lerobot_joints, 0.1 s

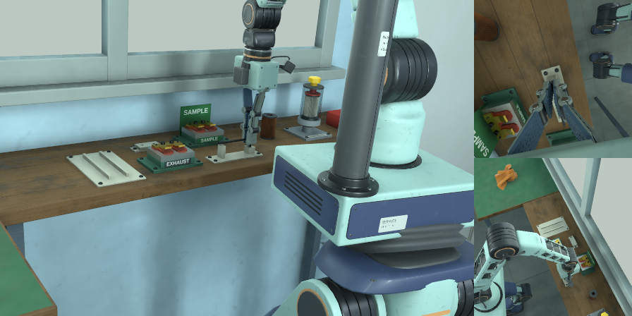R joints -11 25 -4 122 3 33 -96, 432 52 48, 0 0 -100, -98 -20 0, 4. Torso joints 316. Camera -705 610 454, 85 -40 -35, -39 -92 8
{"j1.pos": -10.6, "j2.pos": 25.2, "j3.pos": -3.7, "j4.pos": 121.6, "j5.pos": 2.9, "j6.pos": 33.1, "j7.pos": -96.4, "grip.pos": 3, "t1.pos": 316.4}

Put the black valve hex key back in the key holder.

{"j1.pos": -10.6, "j2.pos": 25.3, "j3.pos": -3.7, "j4.pos": 121.6, "j5.pos": 2.9, "j6.pos": 33.1, "j7.pos": -96.4, "grip.pos": 28, "t1.pos": 316.4}
